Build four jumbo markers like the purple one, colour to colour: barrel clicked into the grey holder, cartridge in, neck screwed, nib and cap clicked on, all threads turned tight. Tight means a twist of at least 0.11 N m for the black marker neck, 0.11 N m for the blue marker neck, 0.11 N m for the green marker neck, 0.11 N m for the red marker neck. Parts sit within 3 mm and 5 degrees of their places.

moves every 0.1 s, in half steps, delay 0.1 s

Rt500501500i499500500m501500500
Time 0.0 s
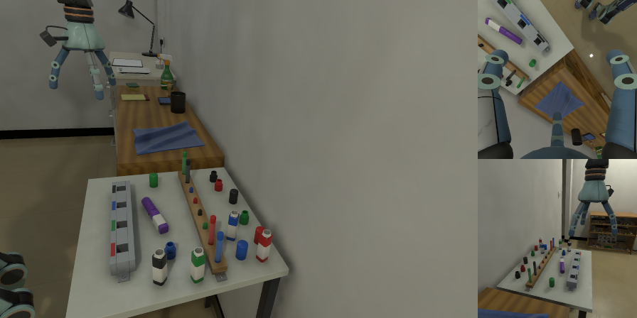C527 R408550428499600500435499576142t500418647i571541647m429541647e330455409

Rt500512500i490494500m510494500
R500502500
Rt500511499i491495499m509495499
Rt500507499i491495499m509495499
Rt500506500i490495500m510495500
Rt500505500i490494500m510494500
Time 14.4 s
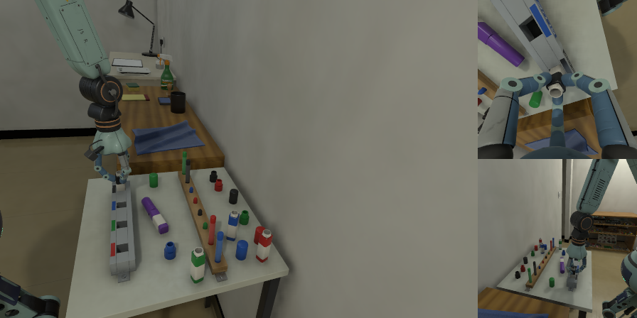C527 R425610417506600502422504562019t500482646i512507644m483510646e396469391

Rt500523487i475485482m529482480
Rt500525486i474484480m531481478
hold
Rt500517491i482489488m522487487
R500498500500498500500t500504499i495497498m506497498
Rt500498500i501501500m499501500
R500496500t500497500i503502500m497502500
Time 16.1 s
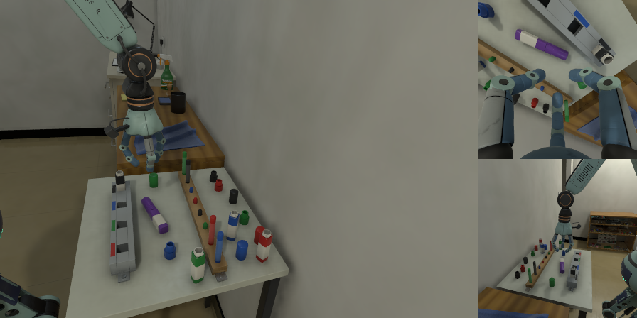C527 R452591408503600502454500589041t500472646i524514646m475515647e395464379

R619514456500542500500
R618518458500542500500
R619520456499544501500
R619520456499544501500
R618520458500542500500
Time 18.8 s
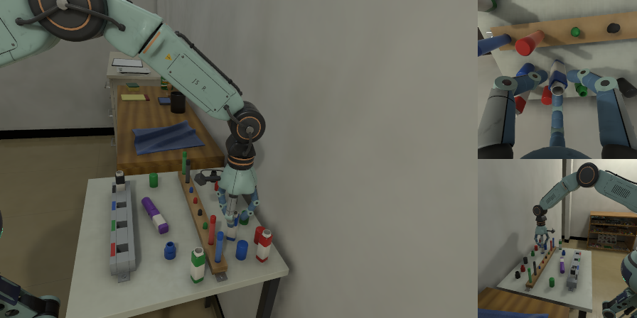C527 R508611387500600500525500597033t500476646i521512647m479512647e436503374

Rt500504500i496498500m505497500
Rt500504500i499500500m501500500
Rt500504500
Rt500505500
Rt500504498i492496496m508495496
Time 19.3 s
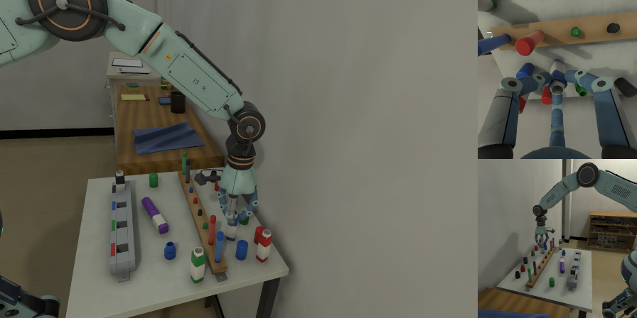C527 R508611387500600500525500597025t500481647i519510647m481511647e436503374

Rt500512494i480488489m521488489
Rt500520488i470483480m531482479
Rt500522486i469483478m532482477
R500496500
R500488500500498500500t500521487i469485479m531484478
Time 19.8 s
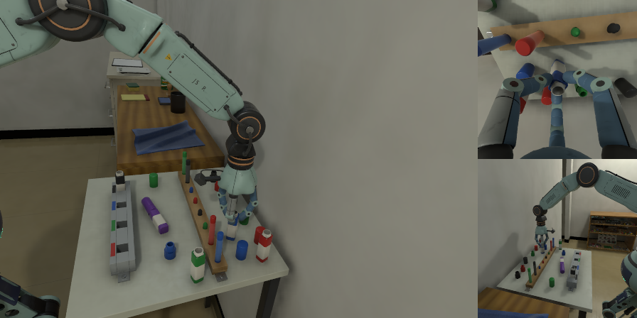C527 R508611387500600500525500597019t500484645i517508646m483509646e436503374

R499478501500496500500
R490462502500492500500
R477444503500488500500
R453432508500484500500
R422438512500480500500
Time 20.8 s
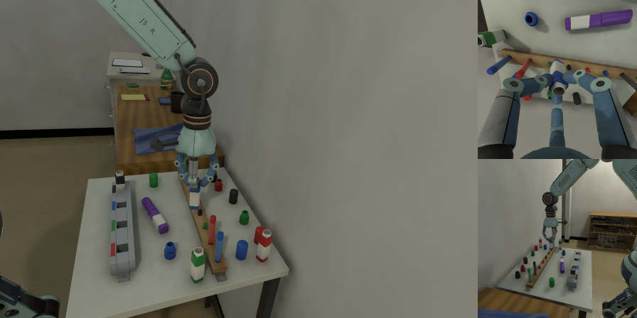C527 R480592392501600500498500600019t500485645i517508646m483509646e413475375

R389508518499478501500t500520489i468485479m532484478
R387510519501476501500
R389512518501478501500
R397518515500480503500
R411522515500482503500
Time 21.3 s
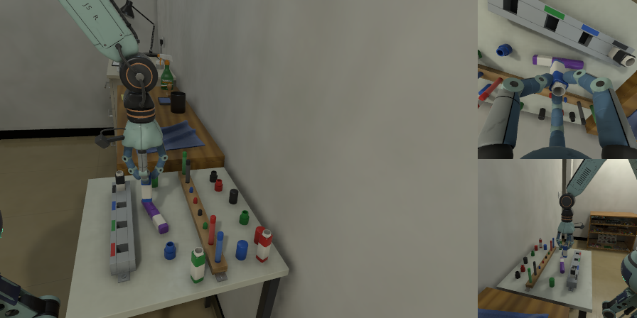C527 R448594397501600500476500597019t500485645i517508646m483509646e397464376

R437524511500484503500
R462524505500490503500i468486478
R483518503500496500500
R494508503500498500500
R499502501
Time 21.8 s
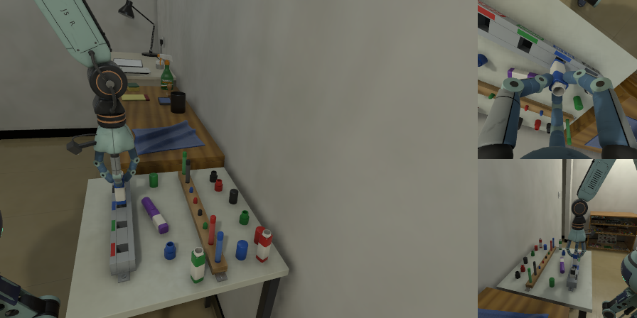C527 R433600399500600500465500594019t500485645i517509646m483509646e394463378

hold
hold
R501502499503500500500
R501506499504500501500
R501508499504500501500
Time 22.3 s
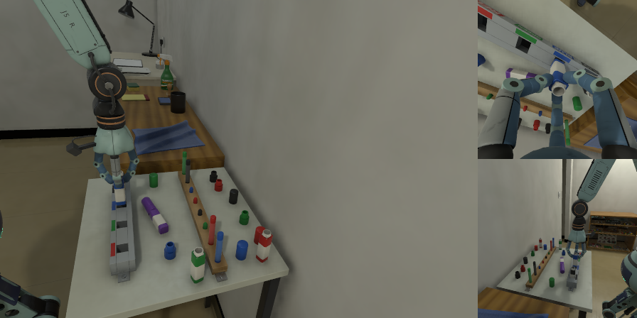C527 R433601399500600501464499593019t500485645i517509646m483509646e394463378

R501510499m533485478
R500512500
R499512501
R500510500
R500512500
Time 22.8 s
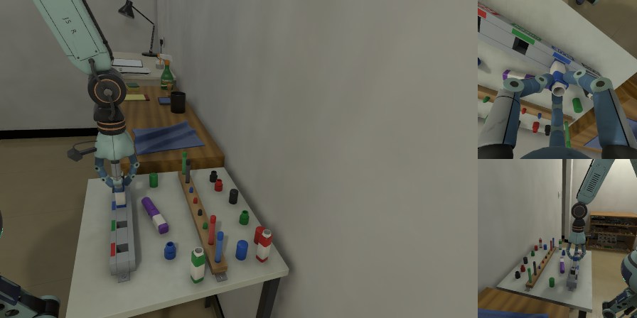C527 R433604399499600502464498593019t500485645i517509646m483509646e396464378

R500512500t500519489i467487478m533485477
R500512500
R500510500
R500512500
R500514500
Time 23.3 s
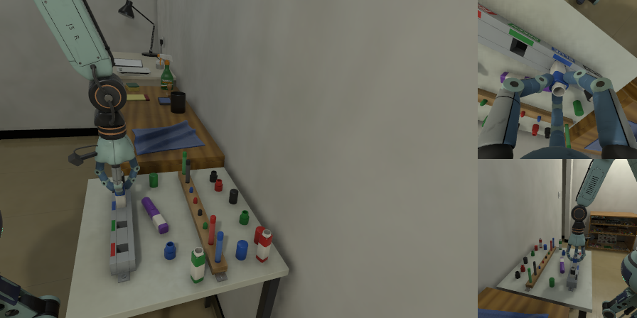C527 R433606399500600503464497593019t500485645i516509646m483509646e399466379

R500514500
R500514500
R500516500
R500520500
R500520500
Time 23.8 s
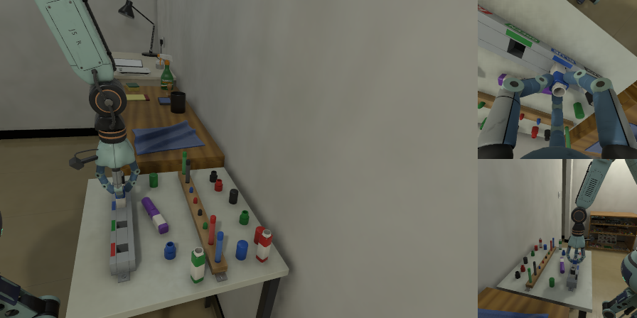C527 R433609399500600503464497593019t500486644i516509646m483509646e401467380

R500518500
R499518499
R500516500500500500500t500520488i470483479m531482478
R500510500
R500506500
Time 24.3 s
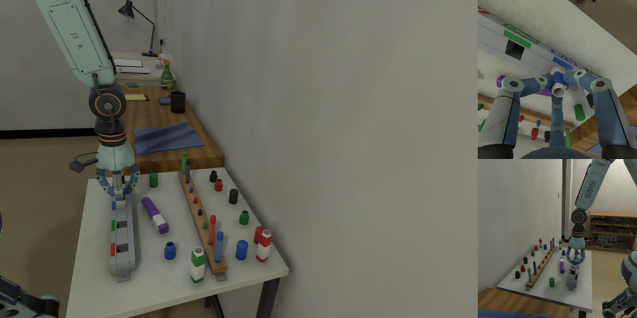C527 R433610399500600503464497593019t500486644i516509646m483509646e402468381

R500502500
R500498500
hold
hold
R500498500
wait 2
Rt500511494i484491491m517491491
Rt500501500i499500500m501500500
R500496500t500498500i502501500m498501500
R499492499t500496500i503502500m497502500
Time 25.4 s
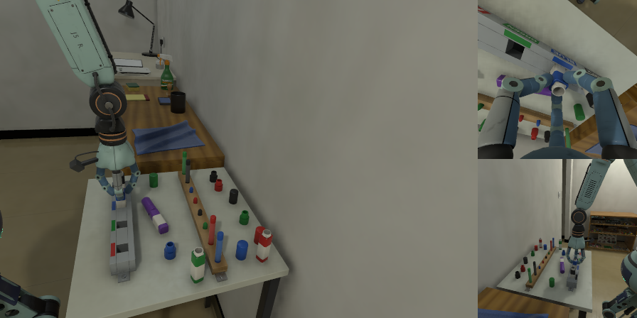C527 R433610399500600503464497593021t500484645i517509646m482509647e401468381

R499480499t500491500i506504500m494504500
R503464497t500490501i506505500m494505500
R514442488
R531426477t500496501i502502500m498502500
R557436455500504500500
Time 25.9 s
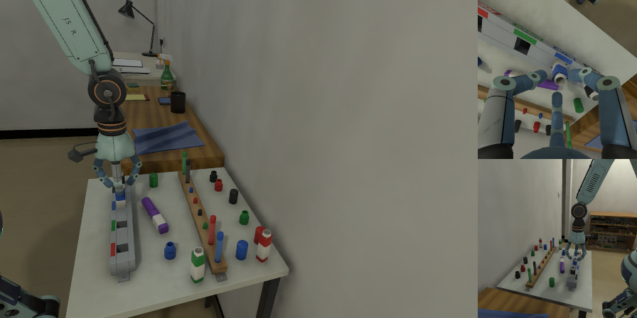C527 R434601398500600503464497593039t500474646i524514646m475514647e395463377

R582456435499512501500
R597480424499540501500
R600502424499566501500
R602514420497580500500
R600522421497582500500
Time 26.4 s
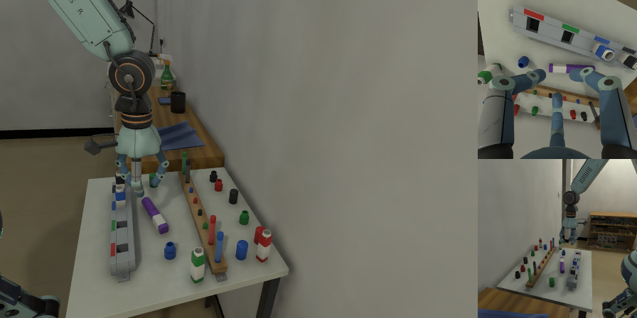C527 R456591381499600503492497600041t500472646i525514646m475515647e399464369

R599524423497580500500
R597524424497580500500
R589526430497574500500
R577528440497566500500
R553528459497548497500
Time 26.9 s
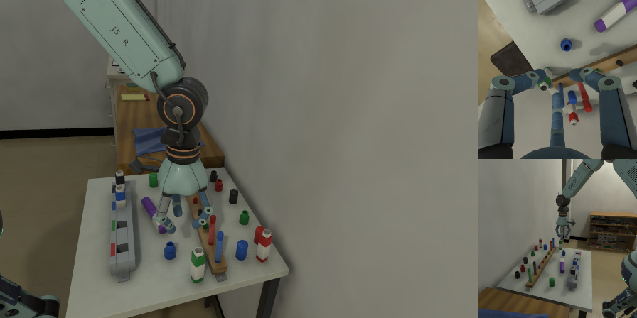C527 R482597360499600501562500578041t500472646i525514646m475515647e418477361

R531524477497530497500
R511514491499514499500
hold
hold
hold
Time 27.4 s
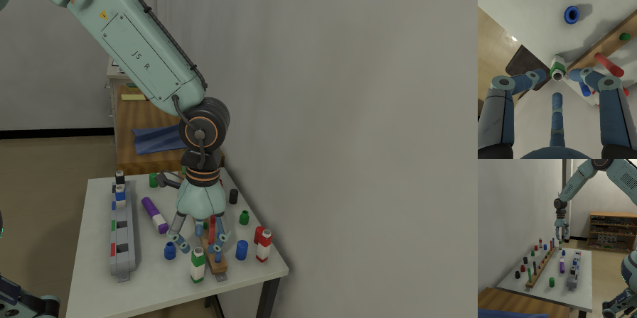C527 R490602354499600500580500559041t500472646i525514646m475515647e424484359

hold
hold
R500522500501502499500
R500542500
R500544500
R500532500
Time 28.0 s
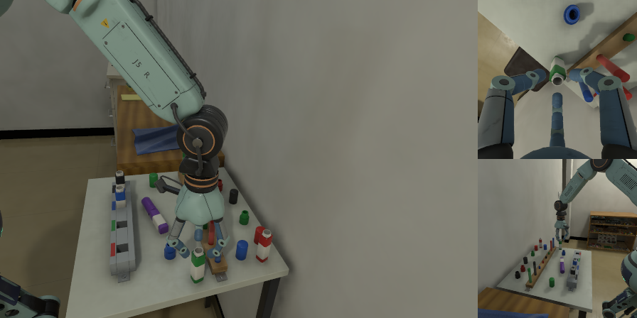C527 R490607354500600500581500559041t500472646i525514646m475515647e426486359

R500518500
hold
hold
hold
Rt500505500i496498500m505497500
hold
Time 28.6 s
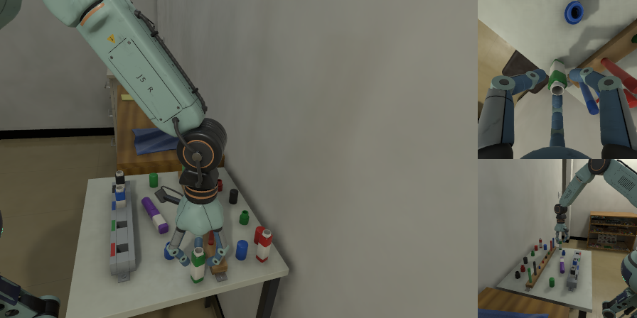C527 R490611354500600500581499559041t500472646i525514646m475514647e428488359

Rt500505500i496498500m505497500
Rt500505500i496498500m505497500
Rt500505500i496498500m505497500
Rt500505500i496498500m505497500
Rt500505500i499499500m501499499
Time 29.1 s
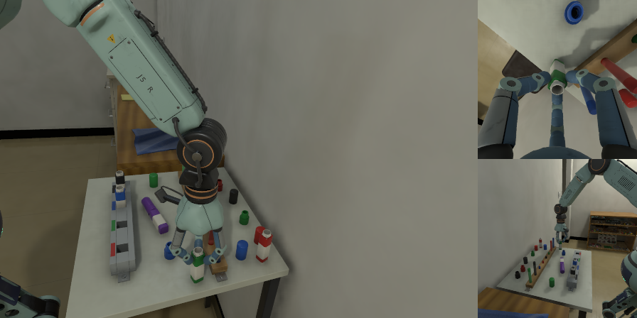C527 R490611354500600500581499559026t500481647i519511647m482510647e428488358

Rt500504498i494497497m507496496
Rt500513493i482489490m519489489
Rt500521487i472484481m529484480
Rt500517490i476486485m524487485
R500496500t500515492i477488487m522488487
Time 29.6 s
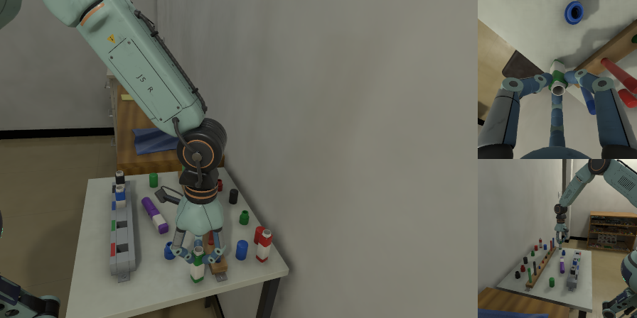C527 R490611354500600500581499559020t500484645i518510646m484509646e428488358

R497488500499502501500t500514493
R497476500m522489487
R487460507500504500500i477489487
R469444518500508500500
R444440529500510500500
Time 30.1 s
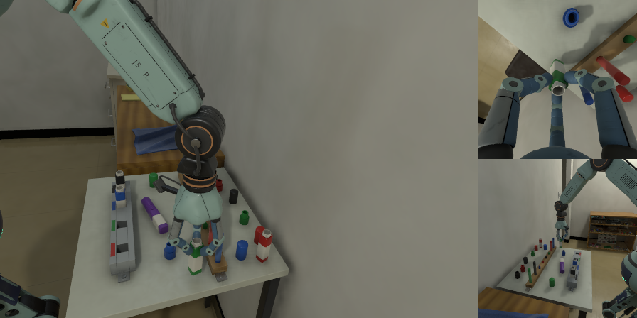C527 R488604355500600500582500557020t500484645i518510646m484508646e425485359

R417450543500512500500
R402468553500514500500t500516492i476488486m524489486
R397484556501514501500t500518490i473486483m527487483
R394494556501514501500t500520488i470485480m530486480
R394500556501514501500t500521488i469484479m531485479
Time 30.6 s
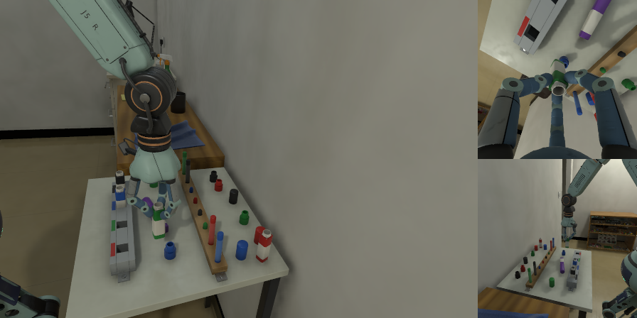C527 R464595368501600500589499546020t500484645i518510646m484509646e407469365

R399508553501512501500
R410518547501512501500
R437522534500510503500
R464524521500506503500
R485520510
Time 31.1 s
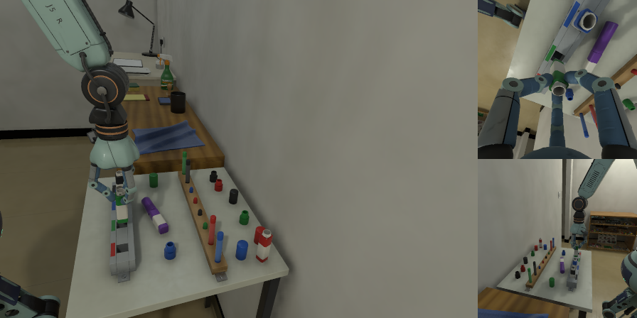C527 R441598380500600499593500536020t500485645i518510646m484509646e395462370

R494510503
hold
Ri468485479
hold
R500502500501502499500
R500506500504502496500
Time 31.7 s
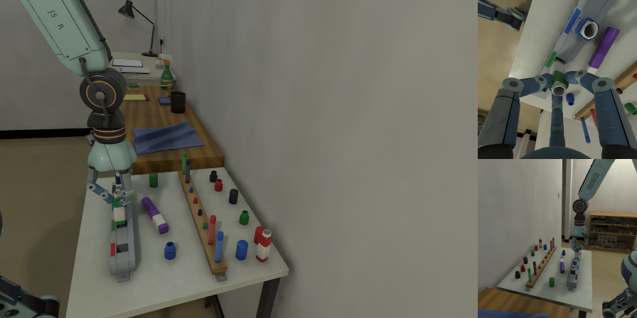C527 R440600381500600500593500536020t500485645i518510646m484509646e397463371

R501510499506502494500
R500512497
R499512499
R500510500
R501510501t500520489i468485478m532486479
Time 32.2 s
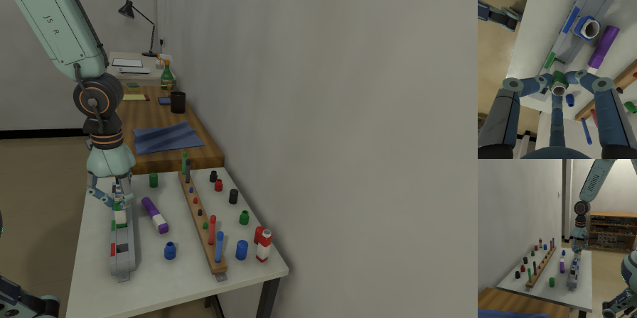C527 R440603381503600502594497534020t500485645i518510646m484509646e398464370

R500512500
R499512501
R500510500
R500510500
R500512500
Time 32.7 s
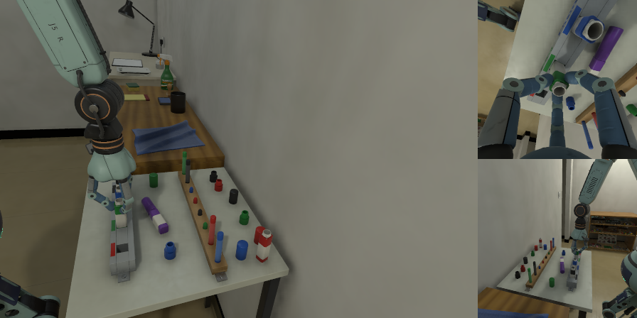C527 R440606381503600502594497535020t500485645i517510646m484509646e400465371

R500514500
R500514500
R500514500
R499516501
R499520501
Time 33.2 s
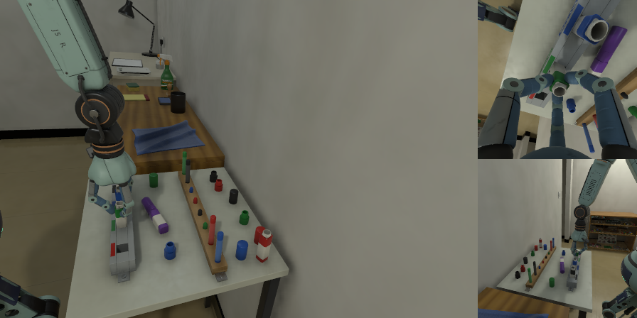C527 R440608381503600502594496534020t500486645i517511646m484509646e403466371

R500518500t500518490i467485478m532486478
R500518500
R500516500
Rt500520488i471483480m530483479
R501510501
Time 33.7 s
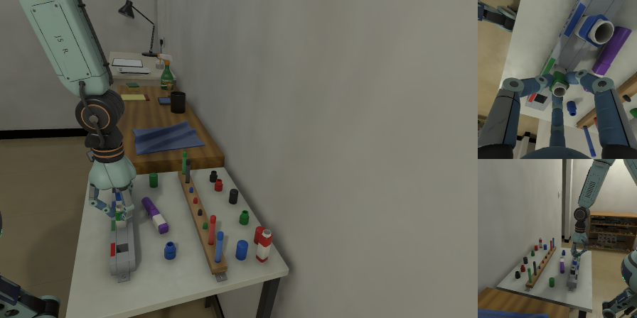C527 R440610381503600502594496534019t500486644i517511645m484509646e405468372

R501506501
R500500500
R500498500
R500498500
hold
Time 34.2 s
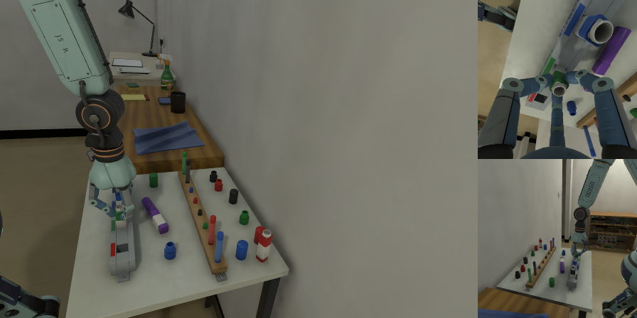C527 R440610381503600502594497534019t500485644i518510645m484509646e404468372

hold
Rt500515492i478488487m522488486
Rt500504498i493496497m507496497
R500496500t500499500i501501500m499501500
R500492500t500497500i503502500m497502500
R500482500t500495500i504502500m496503500
R500468500t500490501i507504500m493505500
R508448500499496501500t500490501i505503500m494504500
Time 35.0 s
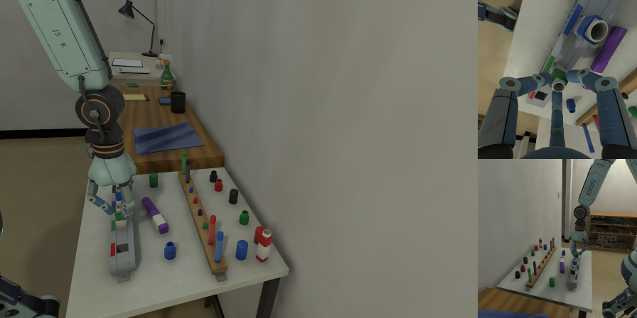C527 R440607381503600502594497535029t500480645i522512646m480511646e402466371

R523432497499492501500i502502500m496502500
R554436493497490500500
R586452491499488501500
R606478491499488501500
R616498489500486500500
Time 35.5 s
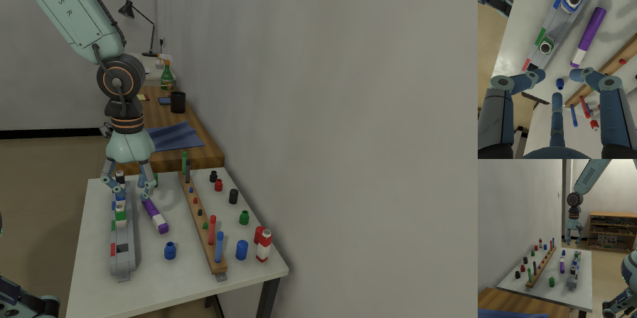C527 R454592379502600502590498543041t500471646i525515646m475514646e396462369

R617506488500486500500
R614506488499488499500
R616508489499488499500
R614508490499488499500
R614510490499488499500
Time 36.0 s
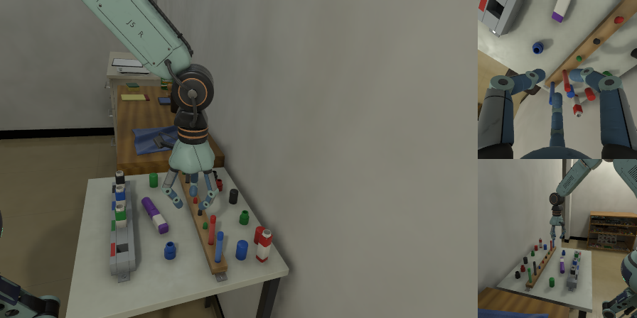C527 R486594376501600501585499553041t500471646i525515646m475514646e416476368

R617512488499486499500
R617514488499486499500
R613516489499488499500
R600520491499490499500
R585524493499490499500
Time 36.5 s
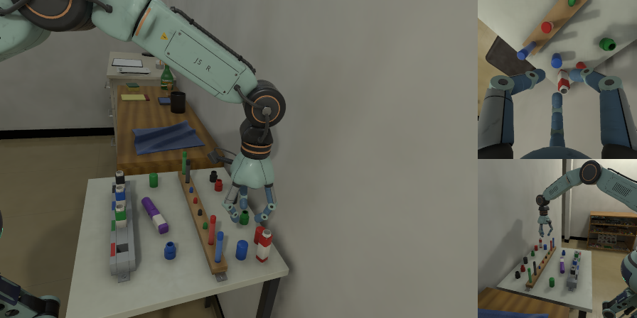C527 R517597373499600500577500563041t500471646i525515646m475514646e435499367

R556524496
R530522498500496497500
R511512500
hold
hold
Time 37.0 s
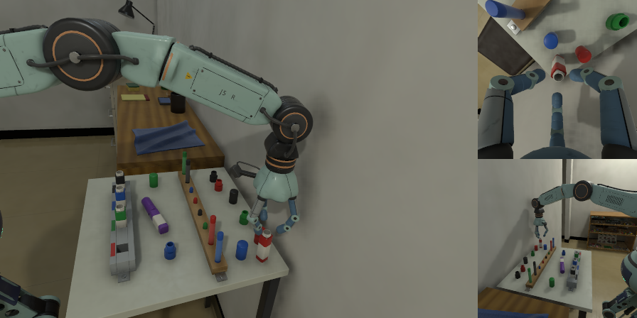C527 R527602372500600500574500567041t500471646i525515646m475514646e443519366

hold
hold
R501522501
R501542501
R501544501
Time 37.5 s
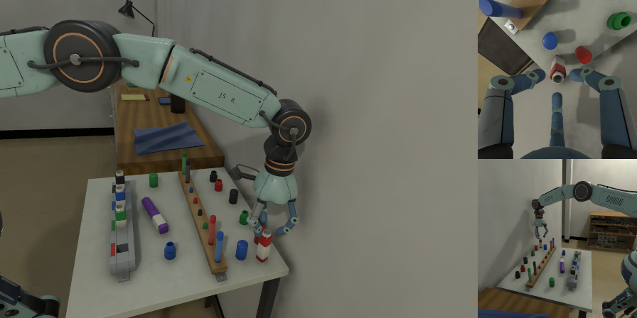C527 R528606372500600500574500567041t500471646i525515646m475514646e444520366

R501532501
R500518500
hold
hold
hold
Rt500504500i497498500m504498500
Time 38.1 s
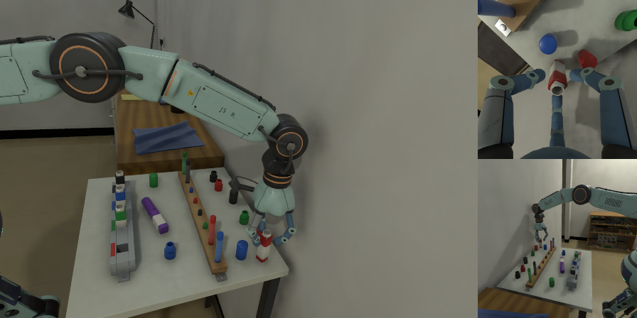C527 R528611372500600500574500567041t500471646i525515646m475514646e445524366

hold
hold
Rt500504500i497498500m504498500
Ri497498501
Rt500504500m504498500
Rt500504500i496498500m504498500
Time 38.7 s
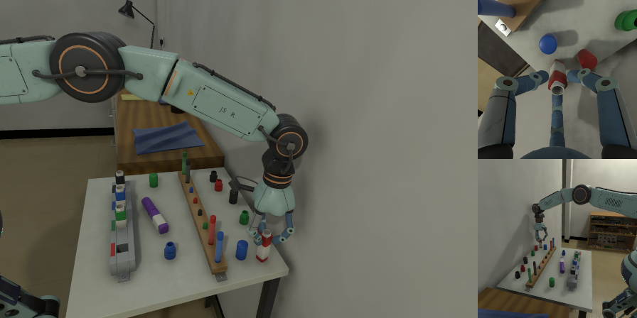C527 R528611372500600500574500567030t500477646i521512646m480511646e445524366

Ri495497500
Rt500504501i499500500m499500500
Rt500499500i498499499m501499499
Rt500508496i487492493m514493493
Rt500517491i475485485m526486485
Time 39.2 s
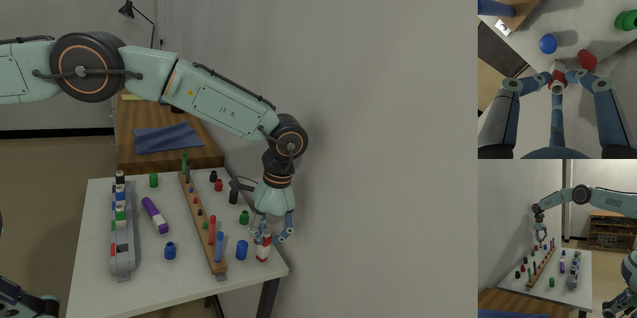C527 R528611372500600500574500567026t500481647i519511647m481510647e445524366

Rt500524486i469482478m531483478
Ri469484478m530484479
hold
R500496500t500521488
R500488500
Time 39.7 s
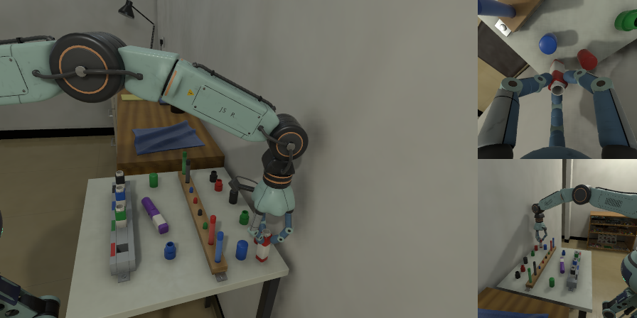C527 R528611372500600500574500567020t500484645i518509646m484508645e445524366

R500476500501502501500
R496452499501504501500
R489426497500508500500
R474406498500510500500
R455398495500510500500i469485478
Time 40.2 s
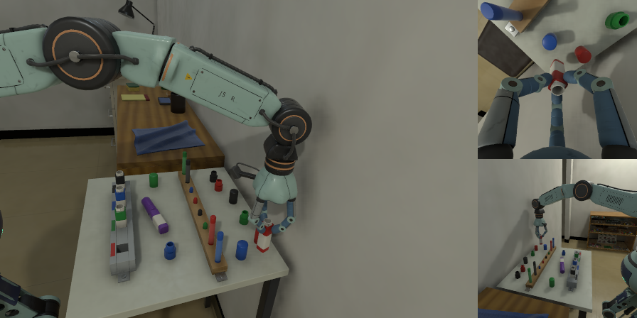C527 R527601372500600500577500564020t500484645i518509646m484508645e443517366

R431406492500512500500
R408426486500512500500
R391450484499512501500
R381476486500512503500
R378496486500512503500i469486478m530485479
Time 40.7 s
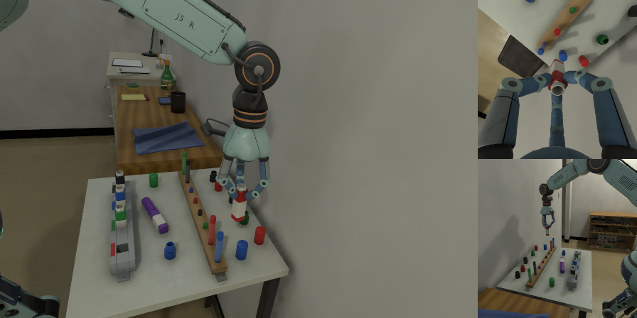C527 R506579369501600500583499556020t500484645i517509646m484508645e425485365

R377510484500512503500
R379520484500512503500
R382526484500510503500
R382534484499512501500
R387542485500512500500
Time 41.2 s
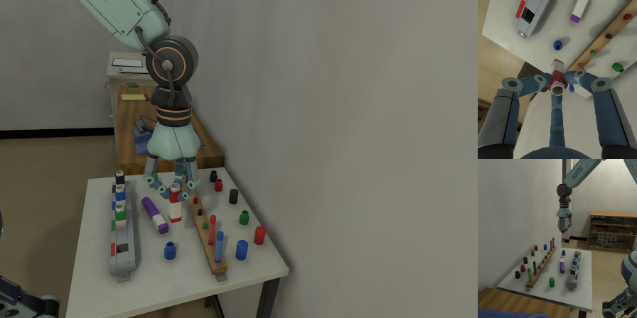C527 R472582365500600500589499546020t500484645i517509646m484508645e404466364

R398552488501510501500
R421562490500510503500
R448560494500508503500
R472548498500506503500
R490528499
